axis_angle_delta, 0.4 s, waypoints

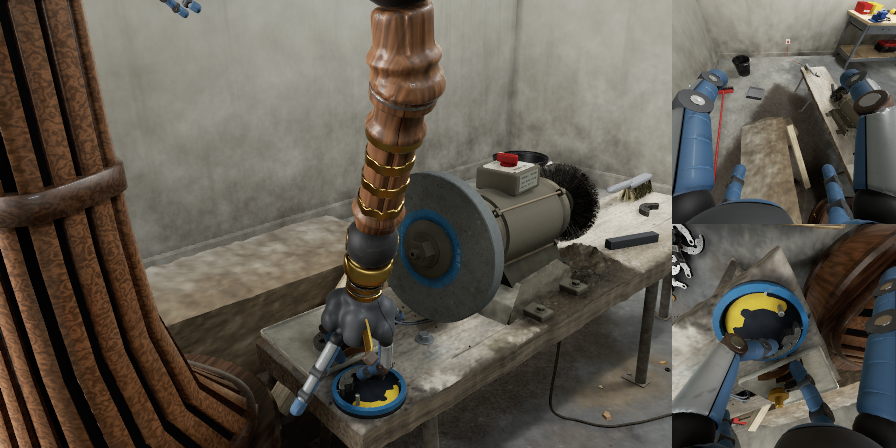R 155 -427 48, 16 25 -95, 19 94 28, 30, tips 0 -25 179, 145 0 159, 0 25 179, -145 0 158. L 640 196 726, 66 -56 -50, -13 -74 66, 195, tips 0 110 179, 110 0 179, 0 -110 179, -110 0 179. Base. Camera -607 -816 655, 82 44 -36, 45 -89 -6

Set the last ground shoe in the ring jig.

right position: 0.1 0.1 1.0; gripper: 3.0; thumb: 0.0 -0.1 -0.1; index: 0.2 0.0 -0.2; middle: 0.0 0.0 0.0; ring: -0.1 0.0 -0.1
left position: 0.0 0.0 0.0
base: 0.0 0.0 0.0
